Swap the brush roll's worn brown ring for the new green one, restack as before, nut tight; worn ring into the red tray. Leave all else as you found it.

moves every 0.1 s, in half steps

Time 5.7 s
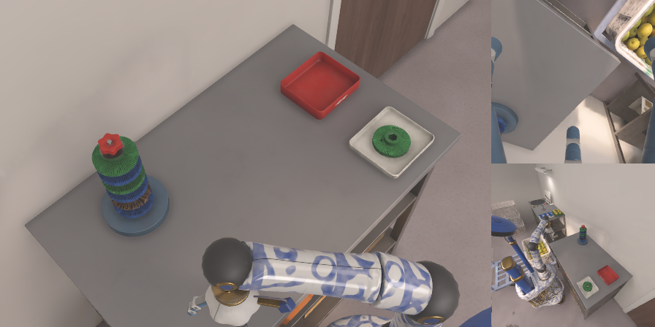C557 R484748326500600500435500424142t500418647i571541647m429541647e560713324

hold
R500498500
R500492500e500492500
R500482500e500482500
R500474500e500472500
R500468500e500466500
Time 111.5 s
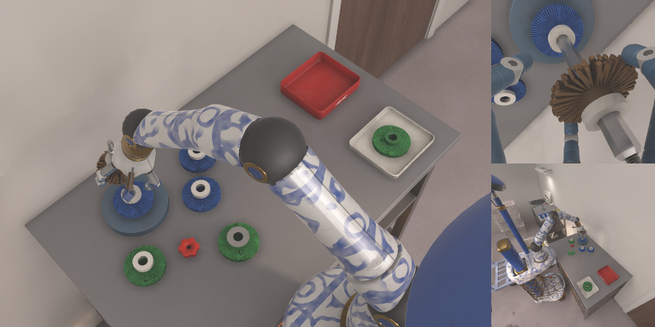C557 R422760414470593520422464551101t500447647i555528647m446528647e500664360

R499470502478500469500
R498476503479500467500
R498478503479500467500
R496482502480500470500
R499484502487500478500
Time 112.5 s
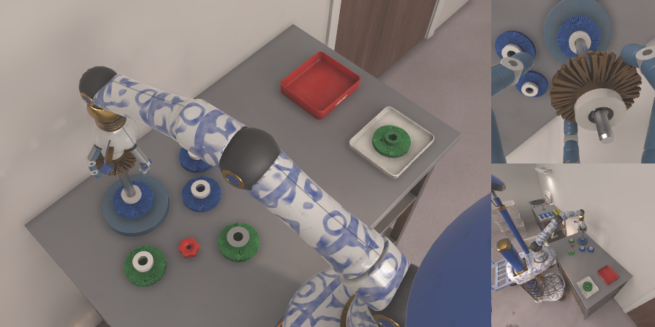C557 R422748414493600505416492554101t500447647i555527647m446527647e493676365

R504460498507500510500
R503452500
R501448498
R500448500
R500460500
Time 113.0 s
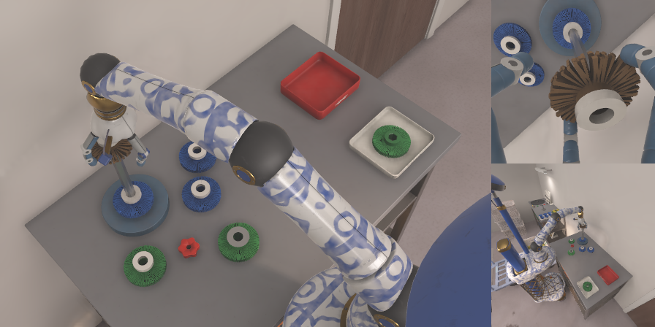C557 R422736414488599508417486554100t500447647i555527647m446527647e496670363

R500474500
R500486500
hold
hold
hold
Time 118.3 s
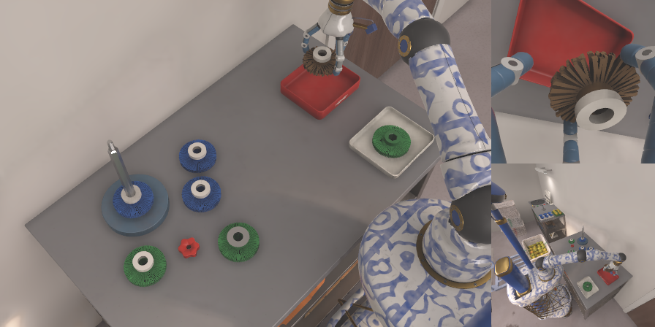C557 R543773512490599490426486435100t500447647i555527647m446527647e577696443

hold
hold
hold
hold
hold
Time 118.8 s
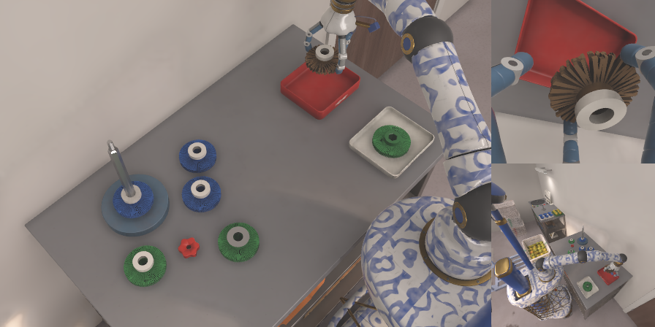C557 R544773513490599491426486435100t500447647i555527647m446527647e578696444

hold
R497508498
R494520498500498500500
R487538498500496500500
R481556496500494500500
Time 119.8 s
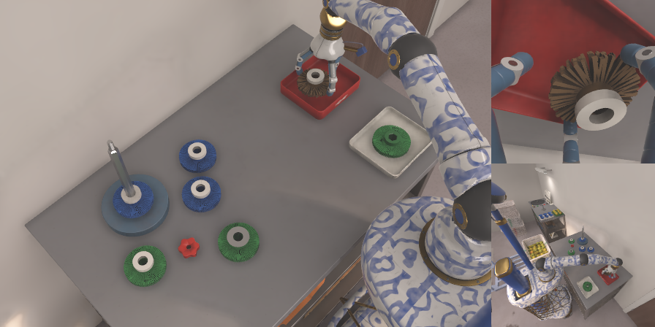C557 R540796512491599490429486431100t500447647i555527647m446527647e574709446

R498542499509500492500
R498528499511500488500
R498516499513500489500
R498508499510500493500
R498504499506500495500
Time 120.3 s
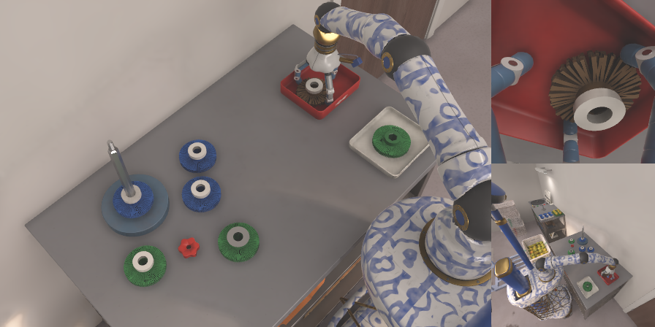C557 R539804512499600499428498430100t500447647i555527647m446527647e570708445

hold
hold
hold
hold
R503502500
hold
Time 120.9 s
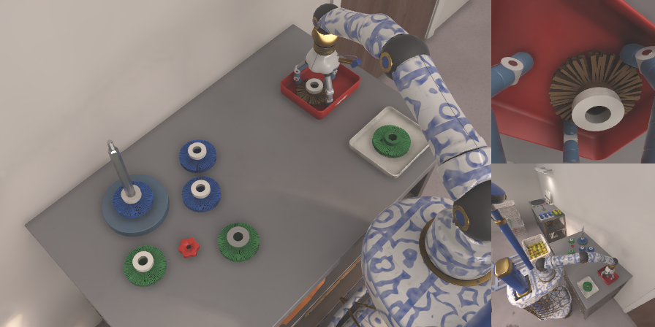C557 R539804512500600500428500430100t500447647i555527647m446527647e570708444

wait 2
Rt500498500i490498500m510498500
Rt500492501i496502501m504502501
Rt500486500i503506500m497506500
Rt500486500i505507500m495507500
Rt500491499i505506499m495507499
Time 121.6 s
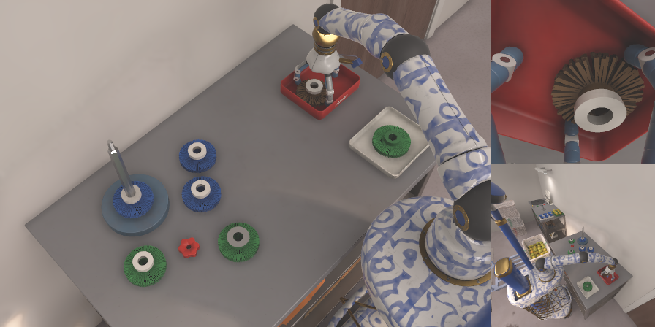C557 R540804512500600500428500430114t500435647i557532647m443531647e570708444

Ri504505498m496505499
Ri503503499
Ri501500500m499500500
Ri499499501m501499501
Rm501499500
Ri499499500
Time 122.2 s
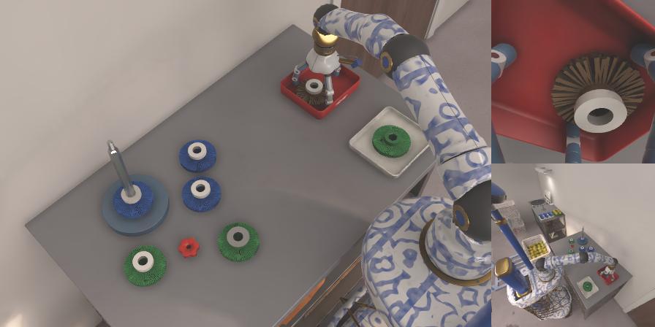C557 R540804512500600500428500430122t500431647i560534647m441535646e570708444

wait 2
R500490500
R500480500
R497466498
R495456494
R485458484
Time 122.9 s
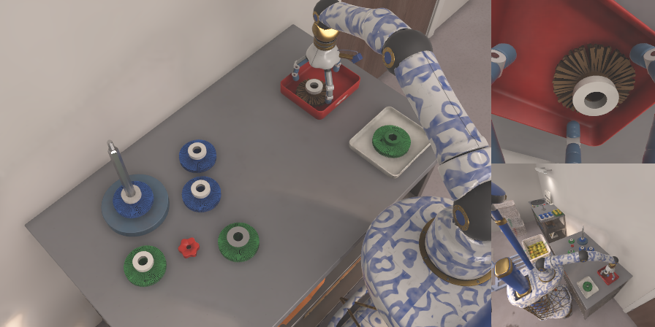C557 R539798511500600500428500430122t500431647i560534647m440535646e570702443

R478466476
R478474479
R483482485
R492492491
hold
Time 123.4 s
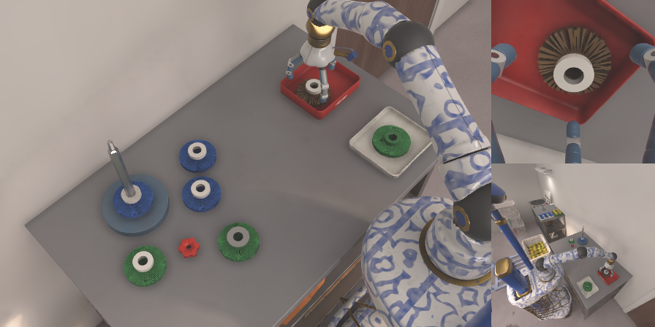C557 R534792507500600500428500430122t500431647i560534647m440535646e568695441

hold
hold
R500504500t500505500i495497500m506497500
R500508500t500511500i490494500m510494500
R500514500t500511500i490494500m511493500
R502520501t500508500i490494500m511493500
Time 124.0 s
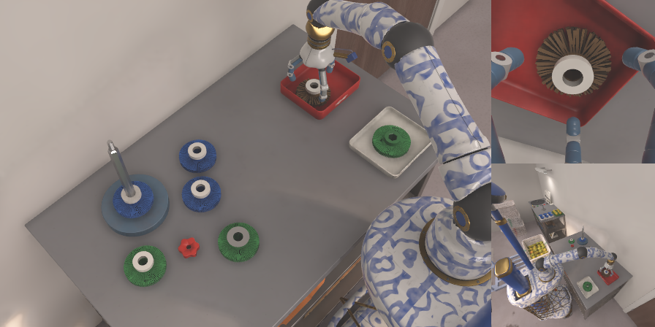C557 R534793506500600500428500430107t500438647i553531647m447531646e568697441

R502522501t500505500i489494500m511493500
R500520500t500504500i489494500m511494500
R500512500t500505500i490494500m510495500
R501506498t500507500i496497500m505498500
Rt500509500i496497500m504498500
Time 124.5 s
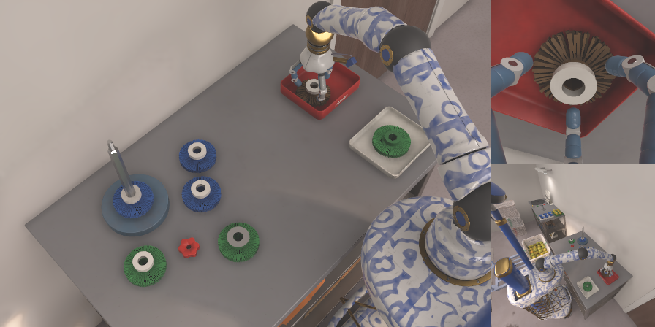C557 R535798507500600500428500430079t500447647i539522647m462522646e568699442

R500500500t500511500
Rt500502500i494497500m505497500
Rt500501500i498500500m500499500
Rt500505500i497499500m502498500
Rt500505500i496498500m504498500
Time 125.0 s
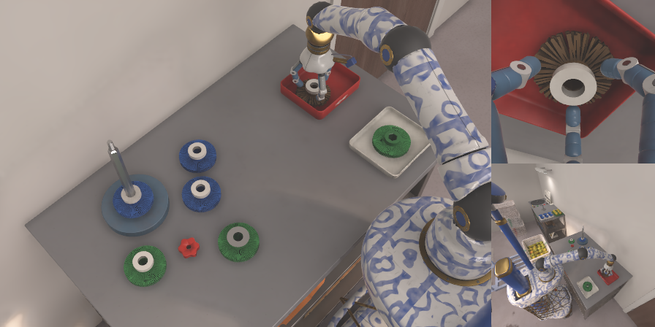C557 R535798507500600500428500430066t500456647i534520647m466520646e568699442

R498498499t500505500
Rt500505500i496497500m504498500
R500500500t500505500i496497500m504498500
Rt500505500i496497500m504498500
Rt500505500i496498500m504498500
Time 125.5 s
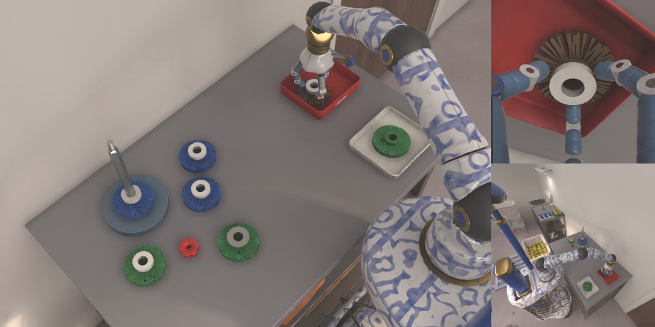C557 R534798507500600500428500430052t500465647i529516647m472517646e568699442

Rt500505500i495498500m504498500
Rt500505500i495498500m504498500
Rt500505500i496497500m504497500
Rt500501500i499499500m500499500
Rt500505498i494496497m506496498
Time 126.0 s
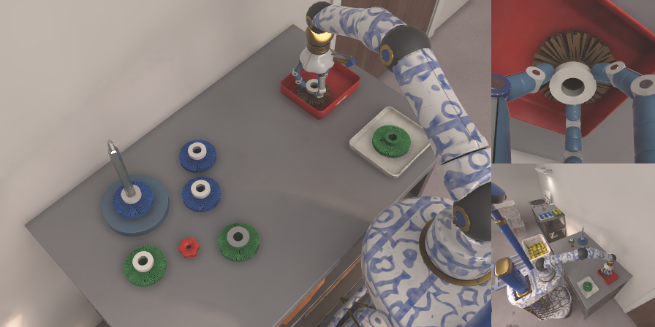C557 R534798506500600500428500430044t500470647i525514647m474515647e568699442

Rt500509497i488493495m511494496
Rt500512496i485492494m514492494
Ri486492494
hold
R500492500
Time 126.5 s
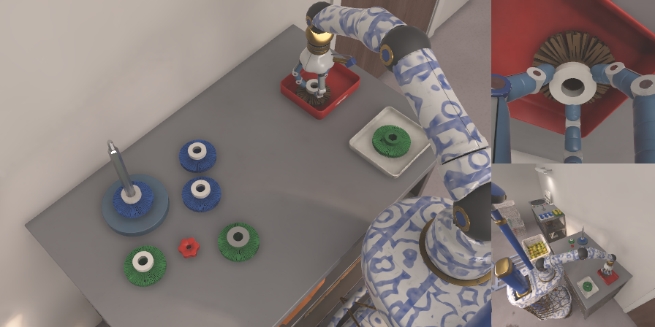C557 R534798506500600500428500430041t500471647i524514646m476514646e568699442

R501480498m513494495
R501462498
R502448497500504500500
R513450489500516500500
R524460481500532500500
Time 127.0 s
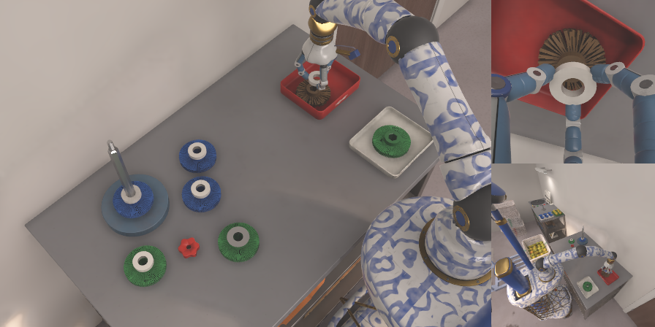C557 R536788505500600500425500434041t500471647i524514646m476514646e569691439

R540476470500550500500
R550488460498566499500
R556494454498574499500
R557496453500574500500
R559498454500574500500
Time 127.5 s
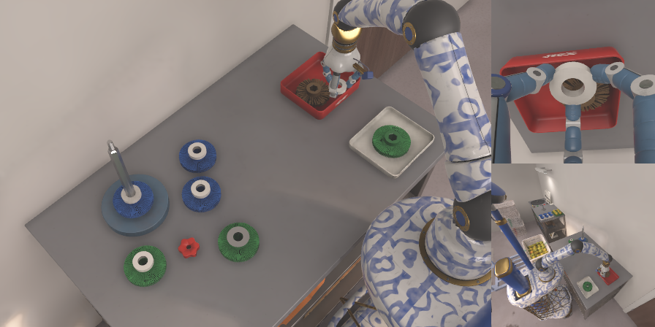C557 R550785494500600501400500494041t500471647i524514646m476514646e573676433

R559496454497574500500
R556496454497574500500
R556496454498574499500
R557498453498574499500
R556498454498574499500
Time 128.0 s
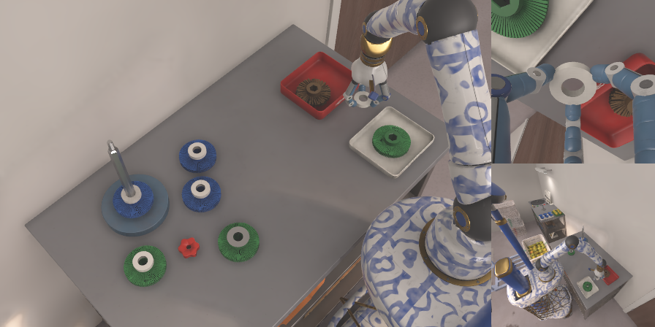C557 R566784482500600500419499559041t500471647i524514646m476514646e575665425

R558498456498574499500
R558496456500574500500
R557496453500576500500
R557496453498574499500
R555498456498570499500m514495495e499484482
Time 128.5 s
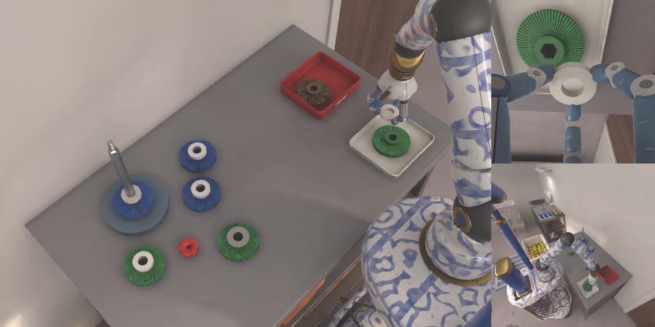C557 R581784469500600500476500597041t500471647i524514646m476514646e577658419

R548498461498564499500e499488484
R536498472500548500500e501490488
R523498482500528500500
R510500493498512499500
hold
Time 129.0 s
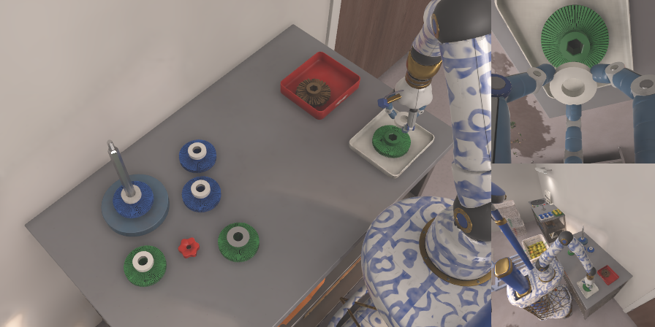C557 R588784464500600500507500600041t500471647i524514646m476515646e578656416

hold
hold
R497502498
R492510497
R485522497
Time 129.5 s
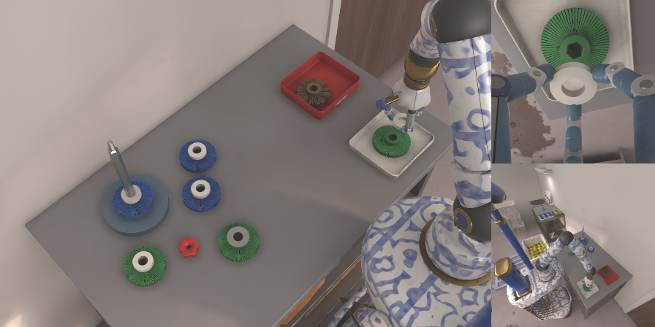C557 R587785464500600500507500600041t500471647i524514646m476515646e577657416

R482532494
R484538495
R488540496
R492536497
R497530498
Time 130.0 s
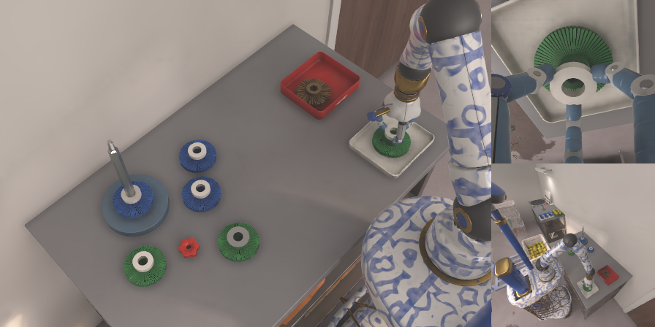C557 R583794463501600499507501600041t500471646i524514646m476515646e575662422

R498522499502500501500
R500516500
R500508500
R500504500
Ri486493494m513493494
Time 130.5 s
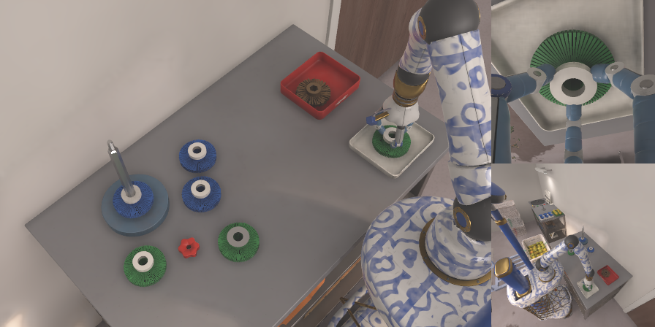C557 R583798463500600500507500600041t500471646i524514646m476515646e576664424

hold
hold
Rt500505498i493496498m507497498
Rt500501500i500499500m500500501
Rt500499500i501500500m499501500
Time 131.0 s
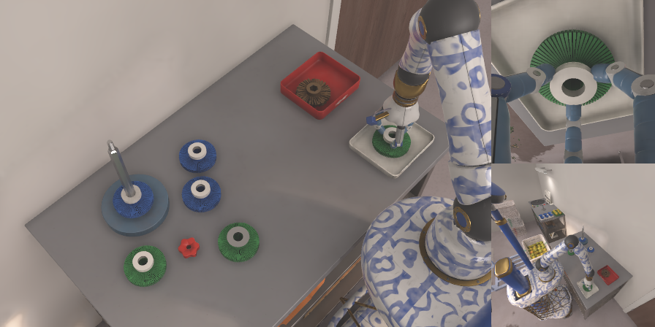C557 R583798463500600500507500600044t500470647i526515647m475515646e576664424

Rt500498500i501501500m499501500
Rt500498500i501501500m499501500
Rt500497500i502501500m498501500
Rt500492500i508504500m493504500
Rt500491500i509505500m491505500
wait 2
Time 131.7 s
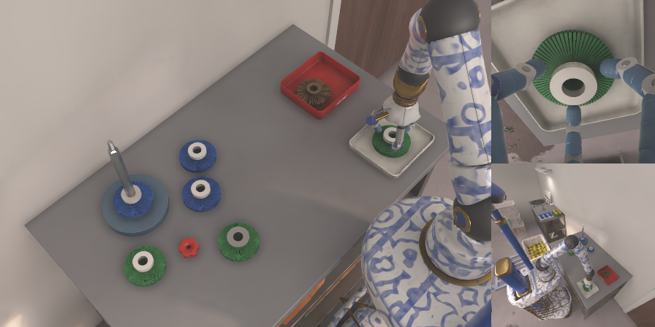C557 R583798463500600500507500600064t500460647i535520647m466520647e576664424

hold
Rm499500500
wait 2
R500492500t500494500i504503500m495502500
R500484500t500489500i509506500m490505500
R499470494t500484500i514508500m486508500
R498458489t500483500i516509500m484509500
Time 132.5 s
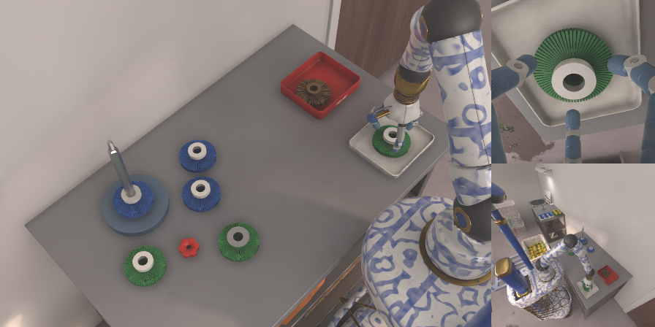C557 R583795462500600500507500600084t500449647i543525647m457525647e576662422

R498458476t500482500i516509500m484510500
R498468466t500487500i512507500m488507500
R497482470
R498494479
R498498489
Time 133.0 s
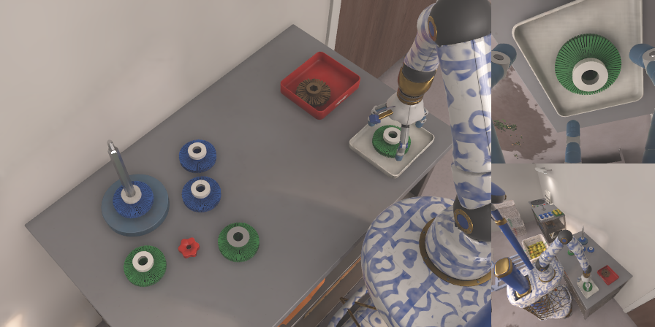C557 R583788455500600500507500600122t500431647i559534647m441534647e576655414

hold
hold
hold
R500506500
R500514500500502500500
R500528500500504500500
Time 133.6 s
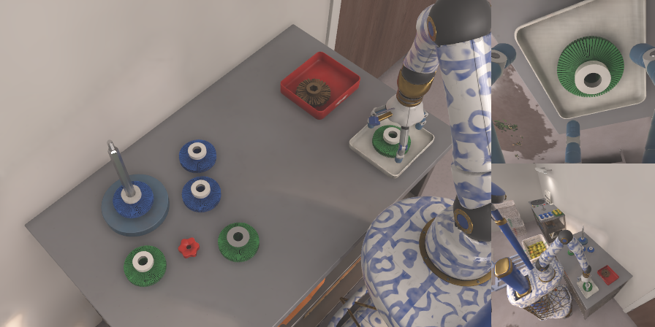C557 R583789455500600500507500600122t500431647i560535647m441534647e576656415

R500542500500504500500
R500550500500504500500
R502548501
R502540501
R500530500
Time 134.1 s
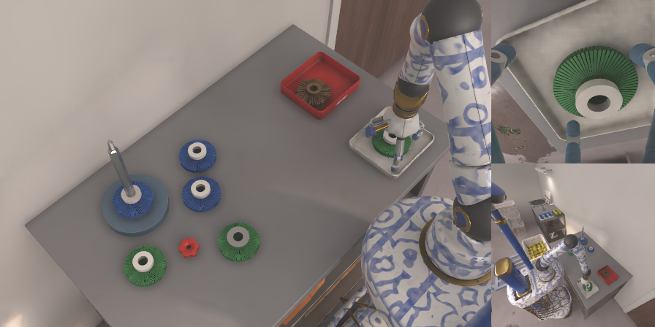C557 R583801455500600500510500599122t500431647i560535647m440534647e576664424

R501518498
R500508500
R500504500
hold
hold
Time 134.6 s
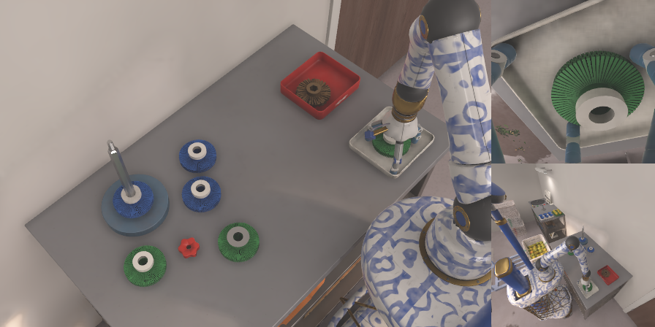C557 R583804455500600500510500599122t500431647i560535647m440534647e577666426

hold
hold
R500496500t500503500i499499500m502499500
R498492499t500509500i494497500m506496500
Rt500511500i491495500m509495500
R500500500t500501500i500500499m501499500
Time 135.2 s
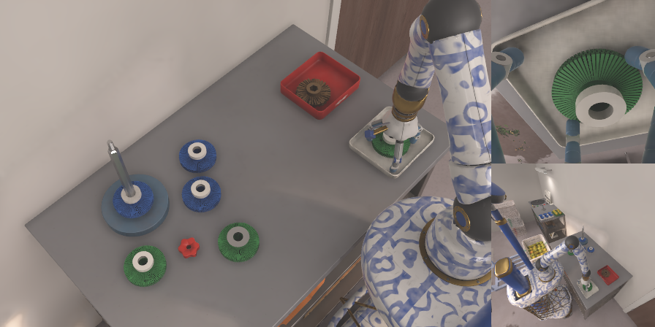C557 R582803455500600500510500599109t500440647i555532647m445531647e577665425

Rt500500501i497498501m504498501
Rt500503500i492496501m509496501
Rt500507500i489494501m511494501
Rt500508499i488494500m513494500
Ri488495500m512495500
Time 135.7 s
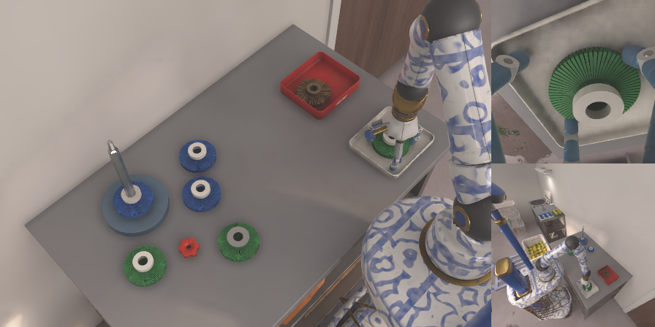C557 R583803455500600500510500599102t500445647i555528647m447527647e577665425

Rt500503500
hold
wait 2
R500492500
R500480500
R500460500
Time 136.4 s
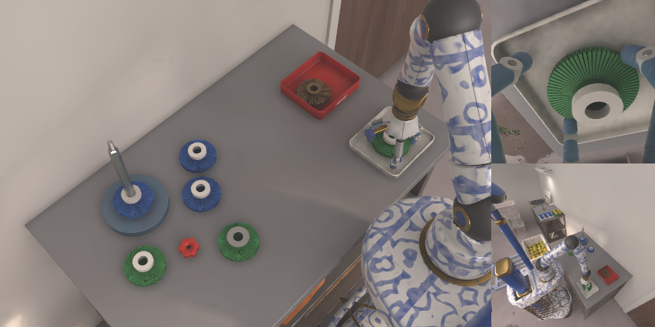C557 R583802455500600500510500599100t500447647i555527647m446526647e576664424

R497440500
R488428499500502500500
R475426497500504500500
R452430492500508500500
R428438487498512499500
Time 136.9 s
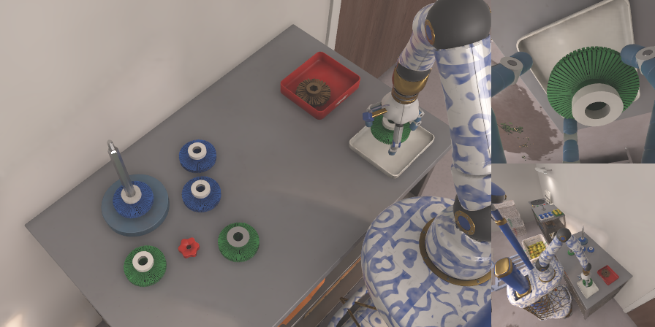C557 R577784454500600501513499599100t500447647i555527647m446526647e573653409

R413446483498514499500
R407448484500514500500
R405448484500514500500
R403448483500514500500
R403448483500514500500
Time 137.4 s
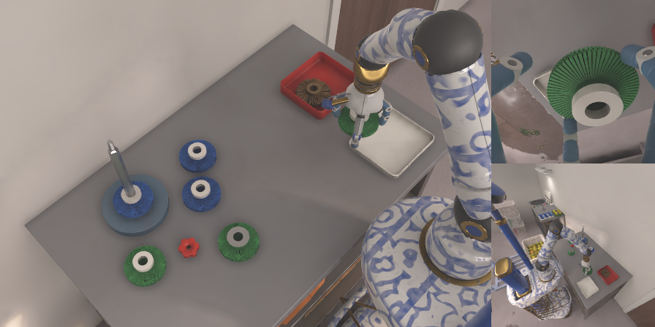C557 R555771450500600500525500597100t500447647i555527647m446526647e564648394

R406448483500514500500
R406450483499516502500
R405450484499516502500
R405448484500514500500
R405448484500514500500
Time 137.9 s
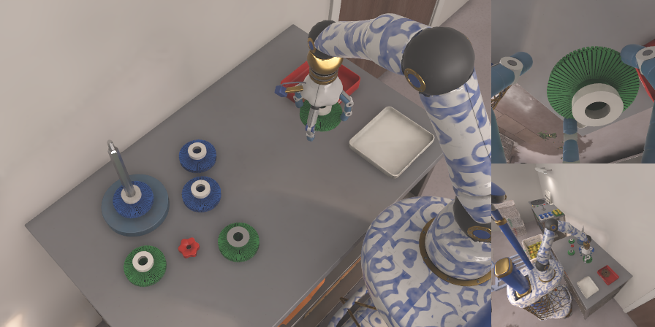C557 R527755445501600500539499592100t500447647i555527647m446526647e559648385

R405450484499514502500
R405450484500514503500
R406450483502514501500
R403448483500514500500e459524488
R405448484499514502500e456528492
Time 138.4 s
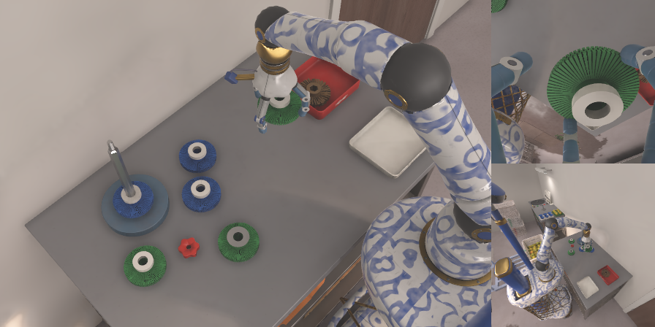C557 R504743441501600500550499587100t500447647i555527647m446526647e550652381

R406450486499514502500
R413454486500514500500
R425460487502512501500
R449472492500508503500
R471484496
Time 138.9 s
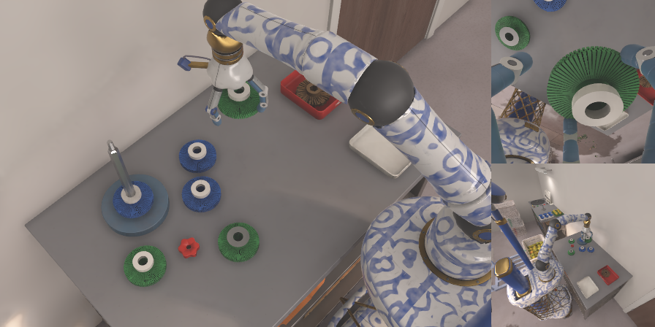C557 R482731437501600500560499580100t500447647i555527647m446526647e540660382

R488492499
R497498500500500500500
hold
hold
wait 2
R500498500
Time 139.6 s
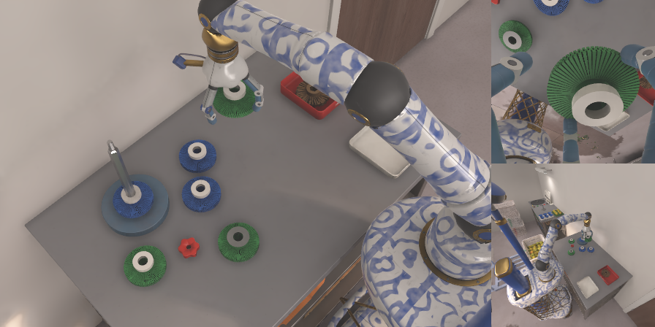C557 R479729436500600500561500579100t500447647i555527647m446526647e539661383

hold
R500498500
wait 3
B500504500
B501512500
B501521501
B501529501
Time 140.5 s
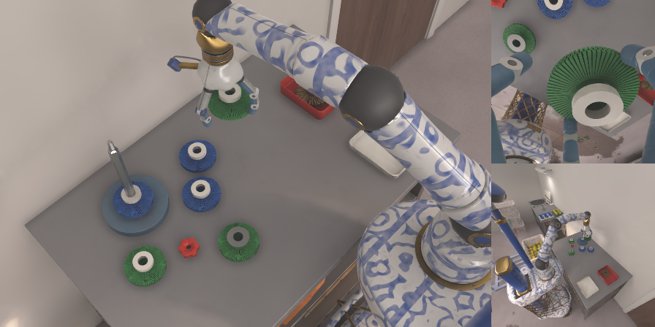C557 R477729434500600500561500579100t500447647i555527647m446526647e536661380

B501536501
B502542502
B502547502
B502550502
R500498500 B502551502
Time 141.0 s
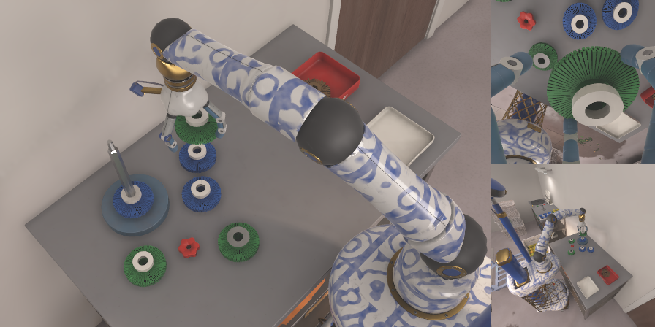C557 R460729419500600500560500580100t500447647i555527647m446526647e519661364

B502550501
B502549501
B502545502
B502540502
B502533501
